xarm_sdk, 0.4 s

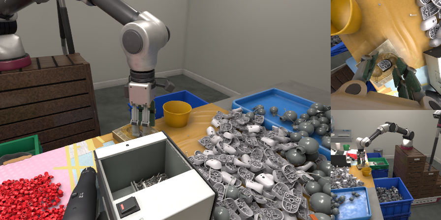R 939 266 807, 0 1 -100, 74 -68 0, 49. Camera 1377 51 1131, -73 48 -48, 53 84 3
arm.set_servo_cartesian([939.3, 265.6, 807.2, -180.0, -0.4, 47.4])
arm.set_gripper_position(371)

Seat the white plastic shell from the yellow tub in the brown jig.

arm.set_servo_cartesian([924.2, 265.7, 881.4, -180.0, -0.4, 47.3])
arm.set_gripper_position(606)
